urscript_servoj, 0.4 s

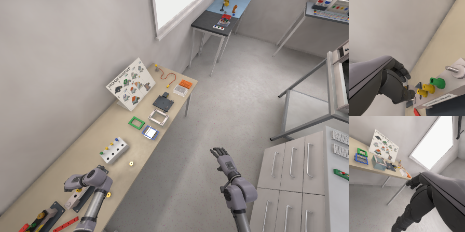R joints -38 9 127 22 -33 -18, 325 -255 208, 33 9 -94, 91 25 34, 96, tips 15 -12 123, 26 105 124, 5 106 125, -16 106 122, -40 102 103. L joints -22 24 82 -39 -86 83, 180 596 146, -47 44 -76, -29 -90 -34, 29, tips 15 -25 125, 22 -69 126, 5 -69 125, -11 -40 66, -27 -38 59. Torso joints 723. Base. Head 0 62. Camera 224 0 968, 47 0 -88, 0 -100 0
servoj([-0.6560, 0.1607, 2.2126, 0.3864, -0.5770, -0.3113]) # right
rq_move(0) # right
set_thumb([0.015, -0.012, 0.123]) # right
set_index([0.026, 0.105, 0.124]) # right
set_middle([0.005, 0.106, 0.125]) # right
set_ring([-0.016, 0.106, 0.122]) # right
set_little([-0.040, 0.102, 0.103]) # right
servoj([-0.3883, 0.4128, 1.4391, -0.6879, -1.5044, 1.4507]) # left
rq_move(177) # left
set_thumb([0.015, -0.025, 0.125]) # left
set_index([0.022, -0.069, 0.126]) # left
set_middle([0.005, -0.069, 0.125]) # left
set_ring([-0.011, -0.040, 0.066]) # left
set_little([-0.027, -0.038, 0.059]) # left
set_torso([0.723])
set_base([0.000, 0.000, 0.0000])
set_head([-0.0013, 1.0806])

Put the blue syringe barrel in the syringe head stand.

servoj([-0.6558, 0.1589, 2.2128, 0.3851, -0.5777, -0.3121]) # right
servoj([-0.4273, 0.4697, 1.5301, -0.5379, -1.5476, 1.5593]) # left
set_ring([-0.012, -0.041, 0.065]) # left
set_base([0.000, 0.000, 0.0001])
